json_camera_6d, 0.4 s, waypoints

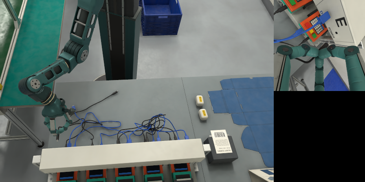R -334 182 938, 2 94 34, -82 21 -54, 1, tips 0 -10 137, 5 3 134, -9 5 137. Base. Camera 1086, 4 -52 -85
{"arm": {"position": [-0.334, 0.182, 0.938], "rotation": [0.577, 0.265, -0.773, -0.817, 0.206, -0.539], "gripper": 0.001, "thumb": [0.000, -0.010, 0.137], "index": [0.005, 0.003, 0.134], "middle": [-0.009, 0.005, 0.137]}, "base": [0.000, 0.000, 0.000]}

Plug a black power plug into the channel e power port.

{"arm": {"position": [-0.333, 0.191, 0.935], "rotation": [0.579, 0.265, -0.771, -0.815, 0.208, -0.541], "gripper": 0.000, "thumb": [0.000, -0.003, 0.133], "index": [0.001, 0.001, 0.132], "middle": [0.000, 0.000, 0.131]}, "base": [0.000, 0.000, 0.000]}
